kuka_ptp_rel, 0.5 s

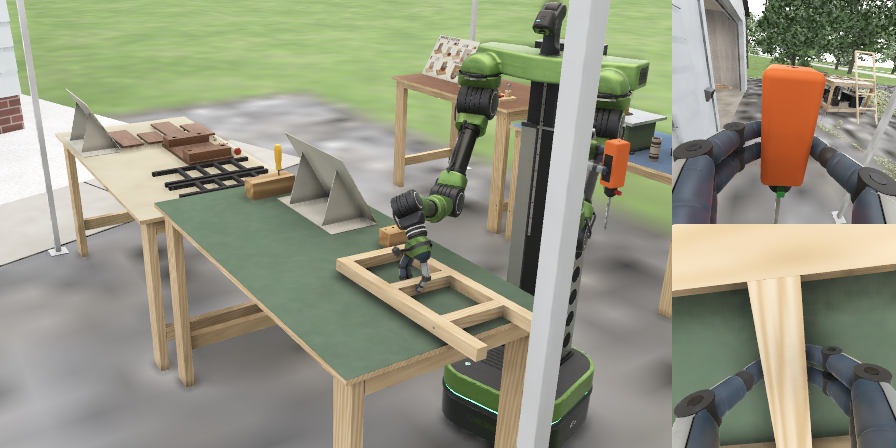R joints -14 37 76 32 -88 123, 688 -20 834, 7 -2 -100, -26 -96 0, 29, tips 0 -22 144, 12 24 146, -12 24 146. L joints 13 41 127 -11 -84 97, 617 477 1283, 43 90 -12, 90 -43 0, 35, tips 0 27 145, 12 -25 146, -12 -25 145. Torso joints 500. Base. Camera 2264 1105 1815, -68 -62 -38, -67 74 0

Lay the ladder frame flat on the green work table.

R: PTP_REL {A1 3.28, A2 9.86, A3 -19.49, A4 2.94, A5 4.33, A6 -6.72}
R: GRIP(14.3)
L: PTP_REL {A1 -0.09, A2 0.02, A3 -0.28, A4 -0.09, A5 0.18, A6 0.03}
L: GRIP(20.5)
